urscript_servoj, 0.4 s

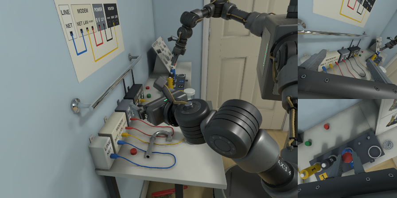R joints 115 33 -115 101 -67 -2 -22, 617 -259 169, 38 -1 -93, -2 -100 0, 25. L joints -3 54 49 119 -67 16 -100, 466 458 275, 79 -59 -14, -58 -80 12, 110. Torso joints 664. Camera 239 904 528, 41 -79 -45, -91 -41 -10
servoj([2.0114, 0.5779, -2.0082, 1.7653, -1.1700, -0.0376, -0.3801]) # right
rq_move(196) # right
servoj([-0.0604, 0.9432, 0.8594, 2.0750, -1.1610, 0.2796, -1.7472]) # left
rq_move(0) # left
set_torso([0.664])

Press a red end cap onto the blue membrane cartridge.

servoj([1.9932, 0.5808, -2.0073, 1.8015, -1.1666, -0.0568, -0.3578]) # right
rq_move(221) # right
servoj([-0.0616, 0.9429, 0.8618, 2.0764, -1.1617, 0.2795, -1.7464]) # left
